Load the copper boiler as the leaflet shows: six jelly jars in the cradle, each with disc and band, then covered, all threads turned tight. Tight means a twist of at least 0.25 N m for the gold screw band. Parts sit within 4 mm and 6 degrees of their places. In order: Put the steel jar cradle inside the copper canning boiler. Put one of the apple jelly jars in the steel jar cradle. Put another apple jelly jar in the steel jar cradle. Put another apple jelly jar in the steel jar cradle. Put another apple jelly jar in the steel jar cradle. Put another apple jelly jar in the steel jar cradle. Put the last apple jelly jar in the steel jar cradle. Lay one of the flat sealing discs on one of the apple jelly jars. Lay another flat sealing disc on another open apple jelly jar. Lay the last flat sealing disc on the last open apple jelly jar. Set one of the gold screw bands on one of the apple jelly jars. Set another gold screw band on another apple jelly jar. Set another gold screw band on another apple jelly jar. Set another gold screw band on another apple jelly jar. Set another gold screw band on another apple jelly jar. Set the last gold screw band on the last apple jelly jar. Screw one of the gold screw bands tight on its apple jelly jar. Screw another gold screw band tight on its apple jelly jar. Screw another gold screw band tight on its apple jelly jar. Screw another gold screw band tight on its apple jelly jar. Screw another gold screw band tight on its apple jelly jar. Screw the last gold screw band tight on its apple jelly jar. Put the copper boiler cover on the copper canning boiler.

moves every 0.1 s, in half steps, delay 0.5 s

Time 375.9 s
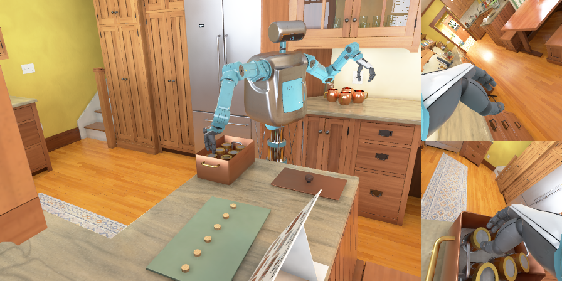C521 R495648611500600500460500592034t515522624i524571625m506571625e526560644 L746602768500600500425500566044t515482624i524424625m506424626e706604832

R500498502500392502500
R500498500498396502500
R500500498498402500500
R500502500500418500500e552476491
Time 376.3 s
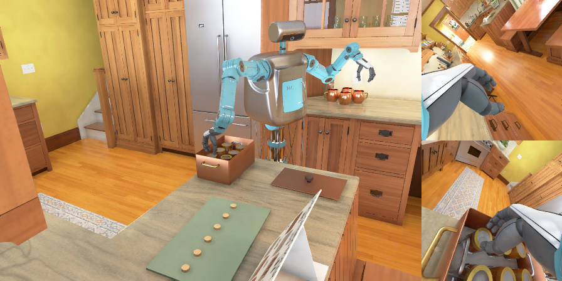C521 R494650611500600500431500573034t515522624i524571625m506571625e527556644 L746602768500600500425500566044t515482624i524424625m506424626e706604832

R502502502502434498500e510486504
R502500502502444498500e447484531
R500500500500446500500e411486550
R498500498498436500500
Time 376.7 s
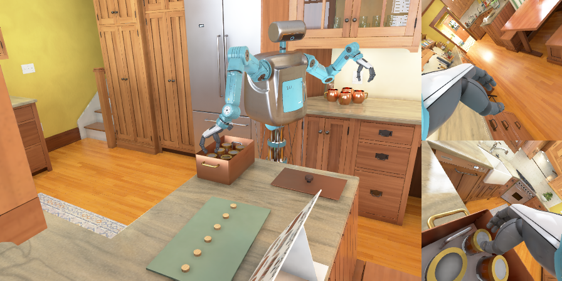C521 R494649611499600499400499504034t515522624i524571625m506571625e533541646 L746602768500600500425500566044t515482624i524424625m506424626e706604832

R500502496498422500500
R504502498500414500500
R504502500500418500500
R500500498500424500500
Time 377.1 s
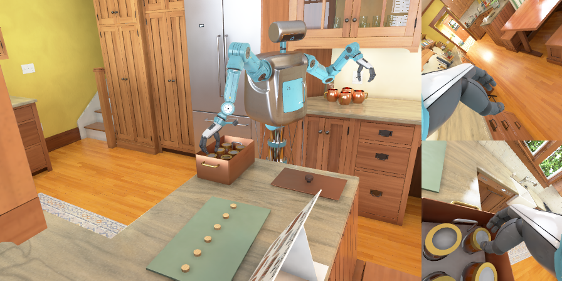C521 R494649612500600500409500458034t515522624i524571625m506571625e534537648 L747602768500600500425500566044t515482624i524424625m506424626e706604832

R500500498500428500500
R500500498498434500500
R500500500498438500500
R500500500500440500500
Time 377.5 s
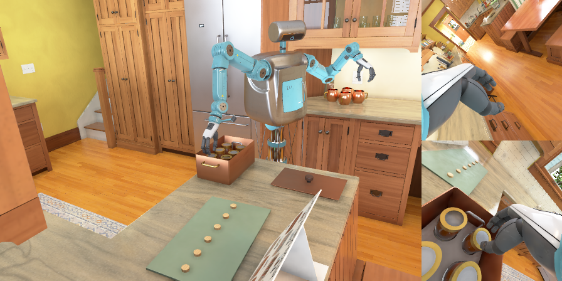C521 R494649611500600500451500413034t515522624i524571625m506571625e511538665 L746602768500600500425500566044t515482624i524424625m506424626e706604832

R500500500500430500500e457576555
R502498498500418498500
R502496496500406498500
R502498498500396498500
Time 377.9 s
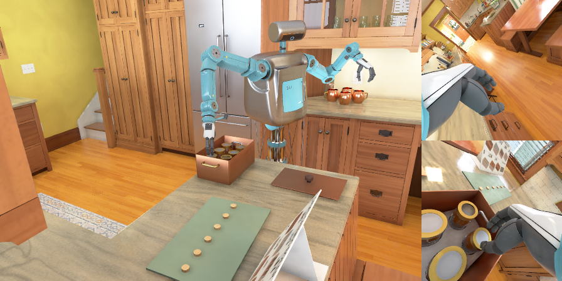C521 R494650611500600500498500400034t515522624i524571625m506571625e497546681 L746602768500600500425500566044t515482624i524424625m506424626e706604832

R502498498500412498500
R502498498500452498500
R502500500500486500500
hold
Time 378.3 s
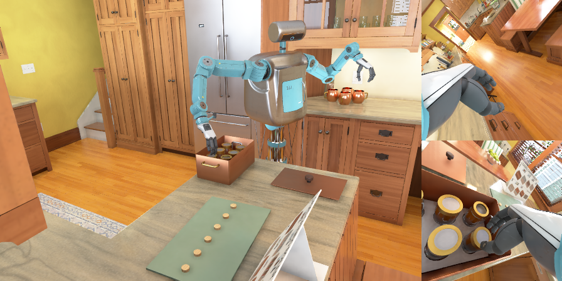C521 R494650612500600500545500411034t515522624i524571625m506571625e491558689 L746602768500600500425500566044t515482624i524424625m506424626e706604832

hold
R500522500
R498540502500506500500
R498532502500540500500
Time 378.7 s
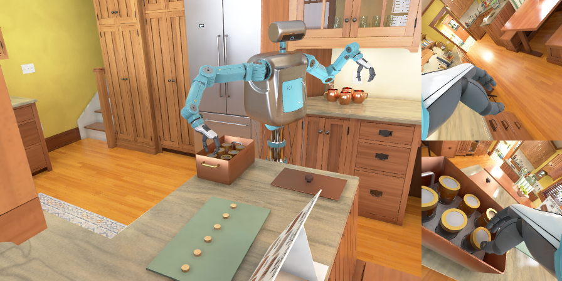C521 R494650611500600500582500443034t515522624i524571625m506571625e492570682 L746602768500600500425500566044t515482624i524424625m506424626e706604832

R496516504502576502500
R496516502502596502500i500502501m500502501
R496516500502598502500
R496516502502590502500t502501500
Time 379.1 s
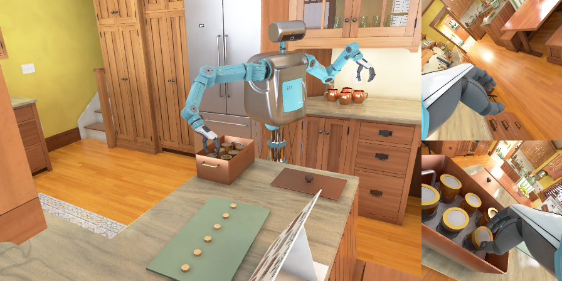C521 R494653612500600500582500443034t515522624i524571625m506571625e492570681 L746602768500600500425500566044t515482624i524424625m506424626e706604832

R498516502502582500500i499503502
R498516500502582500500m500502502
R498516500504586500500i499504502e551454425
R498516502504590500500i499504501e551470427
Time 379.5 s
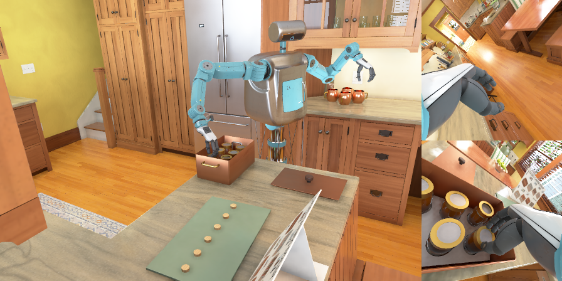C521 R494653611501600499541499409033t514522624i524570624m506571624e491564687 L747603769500600500425500566044t515482624i524424625m506424626e706604832

R498518504504594500500t502501501m501502501e547486433
R496518504504598500500e537504443
R498518504504600498500i500505501
R498518504504602498500t502502500i500506500m500503501
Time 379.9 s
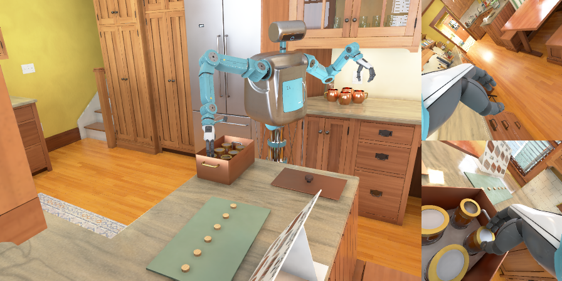C521 R494653611500600498482498402033t515522624i524570626m506571625e496549680 L747603769500600500425500566044t515482624i524424625m506424626e706604832

R500518504504602498500
R502520504504594498500
R504524502504572498500
R504530500502552498500t503502499i501505501m499503501
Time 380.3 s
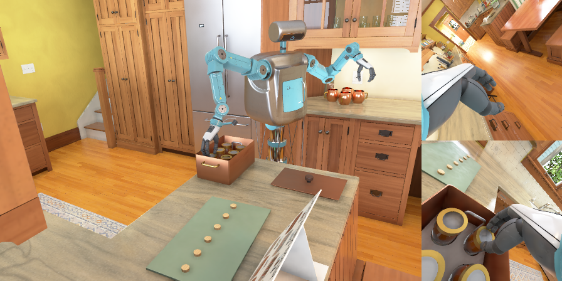C521 R494653611500600498419498442033t515522625i523570626m507570625e506545666 L747603769500600500425500566044t515482624i524424625m506424626e706604832

R506532500502542496500
R506534498502546496500t504501500
R506536498502562494500t505501500m499501502
R506534500500576494500
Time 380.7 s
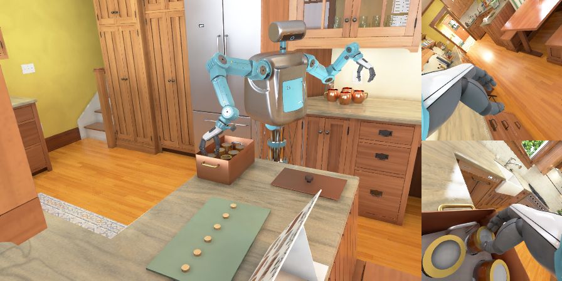C521 R494653611499600499400499497034t514522625i523571625m507571625e506552662 L747603769500600500425500566044t515482624i524424625m506424626e706604832

R506534502500584494500m499499502
R506532502500580494500t504501500
R508526500500564494500
R508518500498550494500m499498502
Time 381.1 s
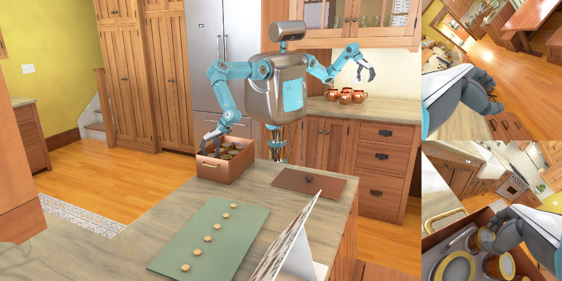C521 R494653611497600499405498530035t514523624i524571625m507574625e507561659 L747603769500600500425500566044t515482624i524424625m506424626e706604832

R506512498496542494500i501503501
R506508496496536496500t500501500
R504506496498522498500t499501500i500498500m500498502
Rt498500500i500496499
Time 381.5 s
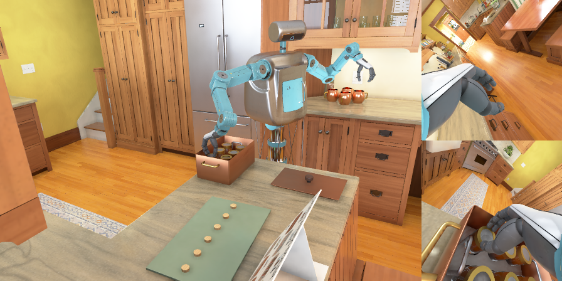C521 R493653611497600501435498576035t516523624i524572625m507573625e509574656 L747603769500600500425500566044t515482624i524424625m506424626e706604832

Rt498499500
Rt498499500m500497500
hold
R504504496
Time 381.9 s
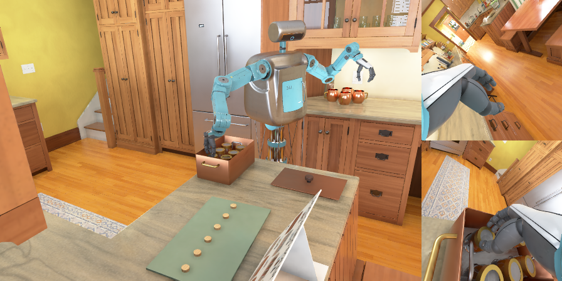C521 R494653611499600501460499592036t518523624i524575626m506573626e512581654 L746602768500600500425500566044t515482624i524424625m506424626e706604832

R504496496m500497499
R502484496
R500472500m500500499
R500476502m500502499
Rm500502500
hold
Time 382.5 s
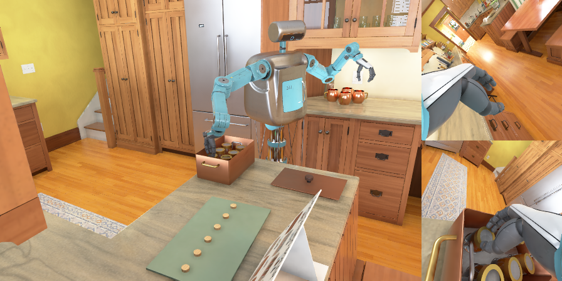C521 R494652611500600501460499592034t516523624i524571625m507572627e512581654 L746602769500600500425500566044t515482624i524424625m506424626e706604832

hold
hold
hold
R498506502500484500500
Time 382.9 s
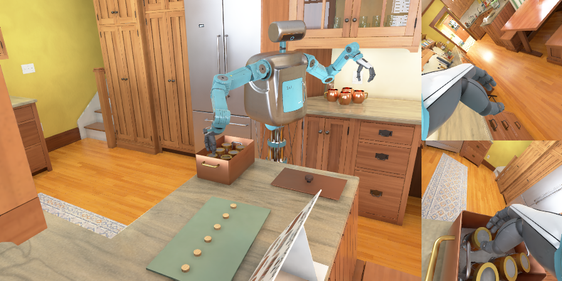C521 R495648611500600500460500592034t515522624i524571625m506570625e510577655 L746602768500600500425500566044t515482624i524424625m506424626e706604832

R498510506500464500500
R498508506498434500500
R500502502500408500500
R500498502500394500500
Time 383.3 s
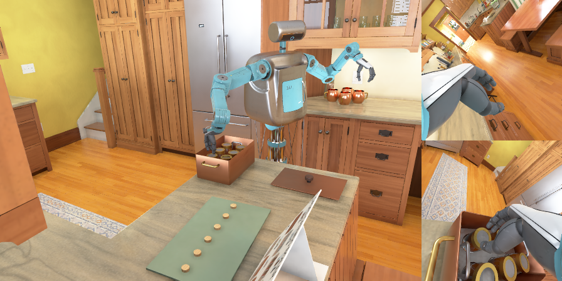C521 R495648611500600500460500592034t515522624i524571625m507571625e510577655 L746602768500600500425500566044t515482624i524424625m506424626e706604832

R500500500500392500500
R500500500500392498500
R500500500500392498500
R500498500500392500500e497436534
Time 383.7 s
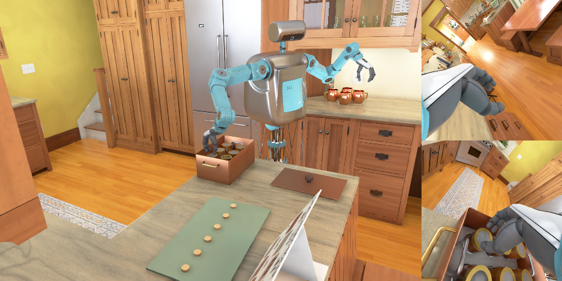C521 R494650612500600499431500573034t515522624i524571625m507571625e508571657 L746602768500600500425500566044t515482624i524424625m506424626e706604832

R502500500500390500500
R502500498500390498500
R502500498500392498500
R502498498498392498500
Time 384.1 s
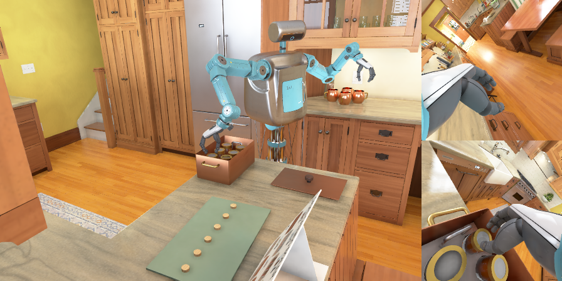C521 R494650612500600500400500502034t515522624i524571625m506571625e506554662 L746602768500600500425500566044t515482624i524424625m506424626e706604832

R500498498498392498500
R498500500500392498500
R498502500500392500500
R498502498498392500500
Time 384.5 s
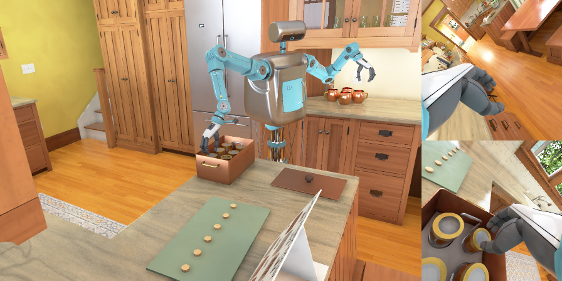C521 R494650612499600500436500423034t515522624i524571625m506571625e505541670 L746602768500600500425500566044t515482624i524424625m506424626e706604832

R500500498498398498500
R500500498500434498500
hold
hold
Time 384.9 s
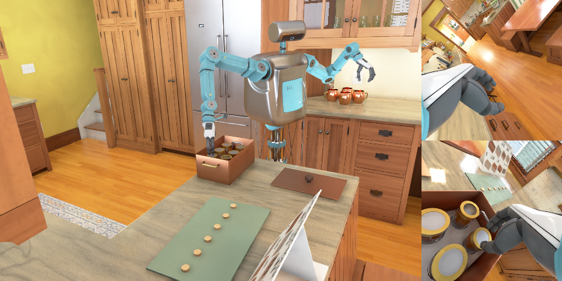C521 R495650612500600500510500400034t515522624i524571625m506571625e495548683 L746602768500600500425500566044t515482624i524424625m506424626e706604832

hold
hold
R500522498
R500540500500506500500
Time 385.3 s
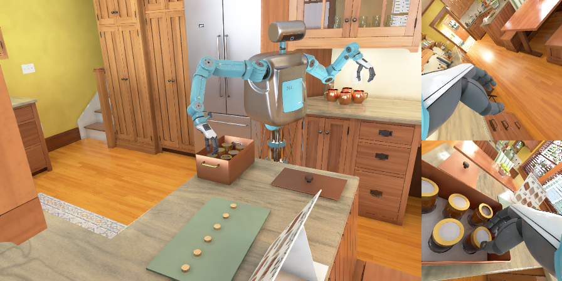C521 R494650612500600500556500417034t515522624i524571625m506571625e492558686 L746602768500600500425500566044t515482624i524424625m506424626e706604832

R500532500500540500500
R498518504502576502500
R496518502502594502500i499502501
R498516500502598500500t501502500
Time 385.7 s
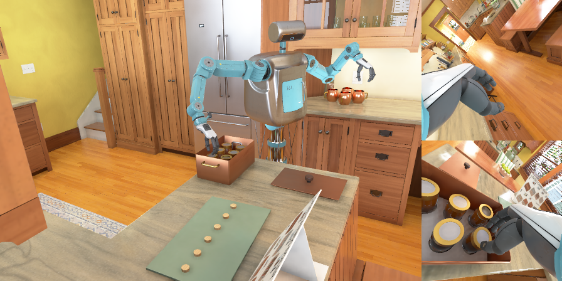C521 R494650612500600500555500417034t515522624i524571625m506571625e492559685 L746602768500600500425500566044t515482624i524424625m506424626e706604832

R498516502504598500500t502502500m500502501
R498516502504600500500i499502501
R500518504504600498500
R500518504504600498500
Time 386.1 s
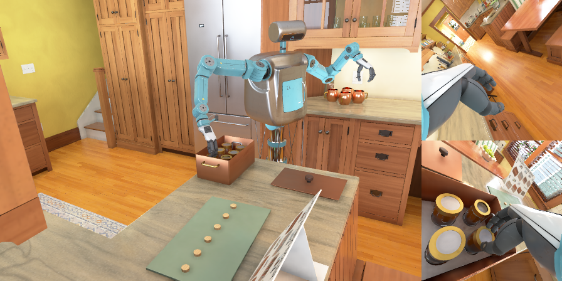C521 R495653612500600499523499403034t514521624i525570625m507570625e492557685 L747603769500600500425500566044t515482624i524424625m506424626e706604832

R500518504504600498500t502502500i499502501m500502501
R500518506506598498500
R502518506506598498500
R502520506504596498500t502502500
